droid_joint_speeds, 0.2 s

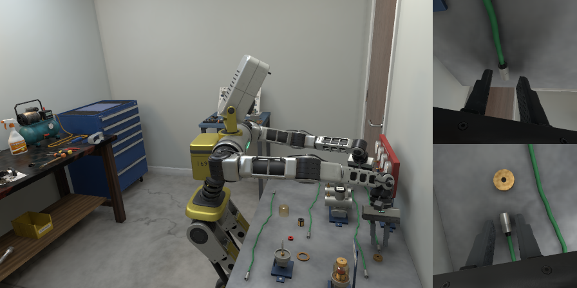R joints 95 11 -123 45 98 -85 -53, 590 -232 29, -4 -39 -92, -100 9 0, 26. L joints 71 23 -64 50 35 -91 -93, 636 320 29, 21 45 -86, -90 43 0, 33. Torso joints 339. Base. Camera 306 -1204 725, -25 91 -32, 97 24 -7

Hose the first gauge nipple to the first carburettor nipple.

[-0.12, -0.02, 0.01, -0.06, -0.05, 0.07, 0.01, 0.76, -0.07, -0.05, -0.02, -0.11, -0.03, 0.13, 0.02, 0.70, 0.000, 0.000, 0.000, 0.00]
